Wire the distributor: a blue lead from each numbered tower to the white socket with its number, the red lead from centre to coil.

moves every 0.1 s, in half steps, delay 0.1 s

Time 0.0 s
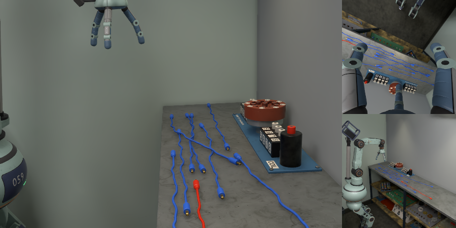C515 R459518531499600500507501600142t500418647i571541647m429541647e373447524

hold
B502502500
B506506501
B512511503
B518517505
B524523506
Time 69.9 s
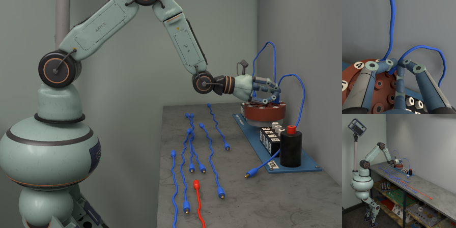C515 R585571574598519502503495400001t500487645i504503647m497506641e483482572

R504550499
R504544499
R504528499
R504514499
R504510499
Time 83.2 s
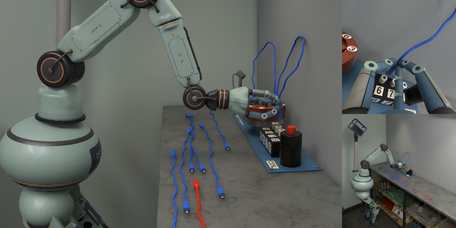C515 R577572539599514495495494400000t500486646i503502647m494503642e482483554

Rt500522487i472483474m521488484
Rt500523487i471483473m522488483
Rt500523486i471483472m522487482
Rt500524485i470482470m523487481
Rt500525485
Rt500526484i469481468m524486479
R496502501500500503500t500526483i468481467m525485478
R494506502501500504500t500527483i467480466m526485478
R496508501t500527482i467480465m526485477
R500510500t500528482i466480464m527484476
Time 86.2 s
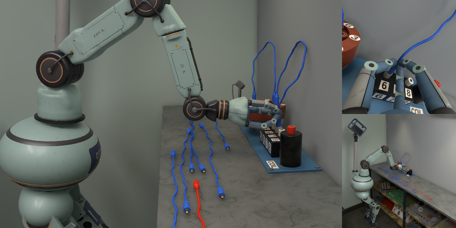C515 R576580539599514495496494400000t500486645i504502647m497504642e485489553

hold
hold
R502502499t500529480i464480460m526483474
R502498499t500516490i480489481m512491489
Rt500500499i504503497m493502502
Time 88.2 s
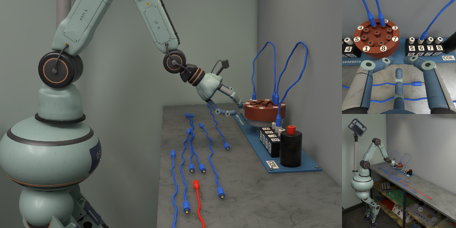C515 R547578566573568497460539417025t500479647i518510647m482510647e458460569

R463502557533524535500
R467502551530524535500
R468502550529522533500
R470502549526522533500
R468502550523524536500
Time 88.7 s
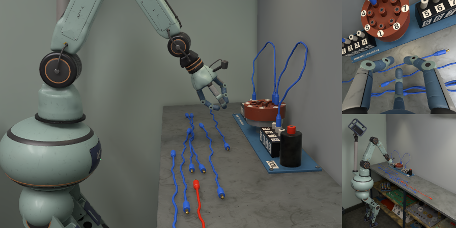C515 R537579581549587505431543442025t500479647i518510647m482510647e452457572

R467502556524528540500
R463502560524532544500
R463502560524532547500
R465508555521530547500
R470516549517526545500
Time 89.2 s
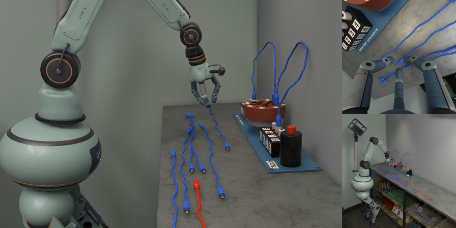C515 R527580596514598516406518473025t500479647i518510647m482510647e456459576

R475522540512520539500
R485530527508512524500
R493532513504506512500
R497526505
R498514501501502502500
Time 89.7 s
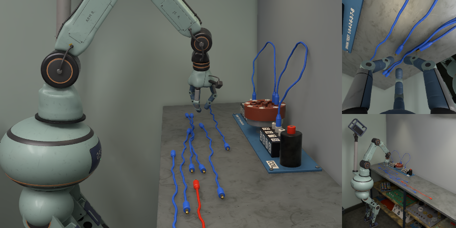C515 R523587603497598522401500484025t500479647i518510647m482510647e464464578

R500506500
hold
hold
R501510494
R500524490
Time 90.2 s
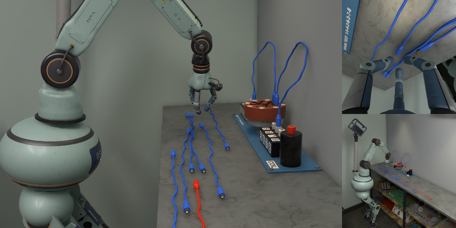C515 R523589602497597522401500485025t500479647i518510647m482510647e465465578

R502538486
R502548483
R502550486
R501544492
R499534498500502500500
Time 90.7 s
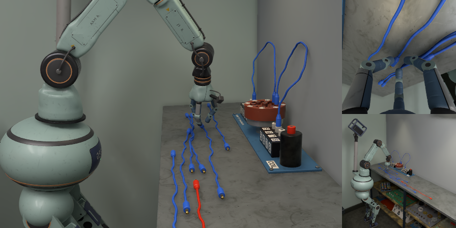C515 R523600599496597522401500485025t500479647i518510647m482510647e472471577

R498524501
R500516503
R501510502
hold
R500506503i503501502
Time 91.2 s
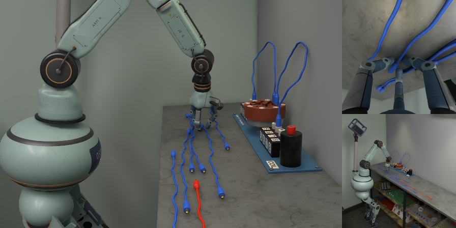C515 R523604599497597522401500485023t500479647i515509645m482510647e474473577

Ri504501502
Ri505502503
R500506500500500500500t500506500i500499503m505497500
Ri499499502
Rt500506500i499499502m505497500
Rt500506499i498498501m505497499
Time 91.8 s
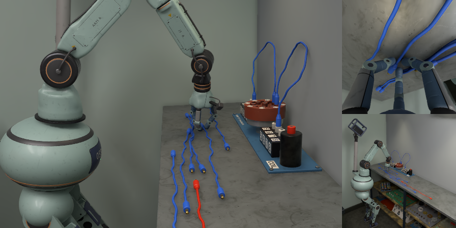C515 R523604599497598522401500485015t500484647i512508645m486508647e474473578

Rt500501499m501499499
Ri498498501
Ri498498501
R500504503i498498501
Ri498498501
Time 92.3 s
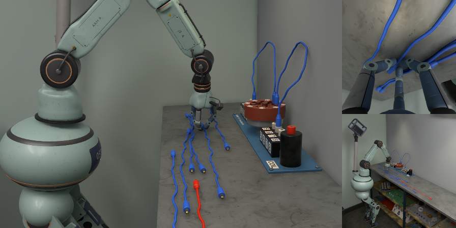C515 R523604599497597522401500485011t500484646i508505646m487508646e474473578

Ri498498501
Ri497498501
Ri497498501
Ri497497500
Ri500499500m501499500
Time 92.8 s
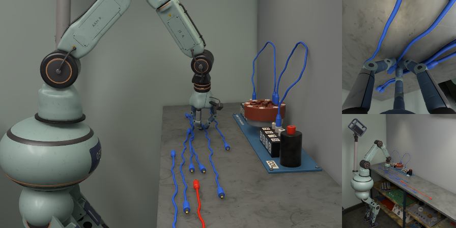C515 R523604599497597522401500485008t500484647i504503647m487508646e474473578

Rt500515493i484490488m517490490
Rt500527484i471482472m531482475
Rt500534475i463477456m536479463
Rm533480467
Ri463477457
